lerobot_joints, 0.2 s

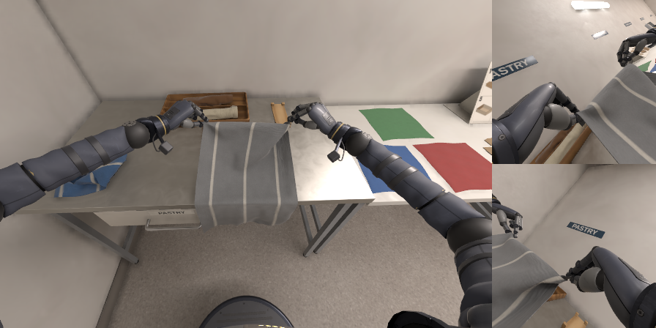R joints 41 49 -45 84 -12 22 73, 672 -195 1044, 62 60 -51, 37 35 86, 0, tips 13 48 122, 23 49 125, 4 50 125, -13 47 122, -27 49 109. L joints 70 48 -82 88 -6 6 82, 675 110 1044, 50 -52 -69, -48 50 -72, 0, tips 15 -38 126, 17 -51 126, 6 -45 62, -10 -43 56, -22 -42 51. Torso joints 728. Base. Head -3 49. Camera 128 -4 1437, 66 -3 -75, -5 -100 0
{"right_j1.pos": 40.5, "right_j2.pos": 48.5, "right_j3.pos": -45.2, "right_j4.pos": 83.8, "right_j5.pos": -12.5, "right_j6.pos": 21.9, "right_j7.pos": 73.3, "right_grip.pos": 0, "right_thumb_x.pos": 12.8, "right_thumb_y.pos": 48.4, "right_thumb_z.pos": 122.4, "right_index_x.pos": 22.8, "right_index_y.pos": 49.3, "right_index_z.pos": 125.4, "right_middle_x.pos": 3.8, "right_middle_y.pos": 49.6, "right_middle_z.pos": 125.4, "right_ring_x.pos": -12.7, "right_ring_y.pos": 47.2, "right_ring_z.pos": 121.9, "right_little_x.pos": -27.3, "right_little_y.pos": 49.3, "right_little_z.pos": 108.7, "left_j1.pos": 69.6, "left_j2.pos": 48.0, "left_j3.pos": -81.9, "left_j4.pos": 88.3, "left_j5.pos": -5.9, "left_j6.pos": 6.0, "left_j7.pos": 81.7, "left_grip.pos": 0, "left_thumb_x.pos": 15.3, "left_thumb_y.pos": -37.9, "left_thumb_z.pos": 125.5, "left_index_x.pos": 16.9, "left_index_y.pos": -51.1, "left_index_z.pos": 125.6, "left_middle_x.pos": 6.2, "left_middle_y.pos": -44.9, "left_middle_z.pos": 62.5, "left_ring_x.pos": -10.2, "left_ring_y.pos": -43.2, "left_ring_z.pos": 55.8, "left_little_x.pos": -21.8, "left_little_y.pos": -41.9, "left_little_z.pos": 50.9, "t1.pos": 728.2, "forward.pos": 0.0, "left.pos": 0.0, "turn_left.pos": 0.0, "pan.pos": -3.0, "tilt.pos": 48.8}

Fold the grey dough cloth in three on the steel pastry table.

{"right_j1.pos": 42.6, "right_j2.pos": 45.4, "right_j3.pos": -47.5, "right_j4.pos": 78.5, "right_j5.pos": -13.8, "right_j6.pos": 21.3, "right_j7.pos": 72.9, "right_grip.pos": 0, "right_thumb_x.pos": 18.5, "right_thumb_y.pos": 72.4, "right_thumb_z.pos": 110.3, "right_index_x.pos": 18.8, "right_index_y.pos": 32.3, "right_index_z.pos": 118.0, "right_middle_x.pos": 4.5, "right_middle_y.pos": 41.8, "right_middle_z.pos": 120.9, "right_ring_x.pos": -12.7, "right_ring_y.pos": 47.8, "right_ring_z.pos": 121.8, "right_little_x.pos": -27.3, "right_little_y.pos": 49.2, "right_little_z.pos": 108.7, "left_j1.pos": 67.0, "left_j2.pos": 44.4, "left_j3.pos": -80.2, "left_j4.pos": 82.7, "left_j5.pos": -6.4, "left_j6.pos": 6.2, "left_j7.pos": 80.0, "left_grip.pos": 0, "left_thumb_x.pos": 19.0, "left_thumb_y.pos": -71.6, "left_thumb_z.pos": 109.6, "left_index_x.pos": 22.6, "left_index_y.pos": -20.5, "left_index_z.pos": 108.9, "left_middle_x.pos": 6.2, "left_middle_y.pos": -44.9, "left_middle_z.pos": 62.4, "left_ring_x.pos": -10.3, "left_ring_y.pos": -43.5, "left_ring_z.pos": 55.6, "left_little_x.pos": -21.4, "left_little_y.pos": -41.9, "left_little_z.pos": 50.8, "t1.pos": 728.2, "forward.pos": 0.1, "left.pos": 0.0, "turn_left.pos": 0.0, "pan.pos": -3.0, "tilt.pos": 48.8}
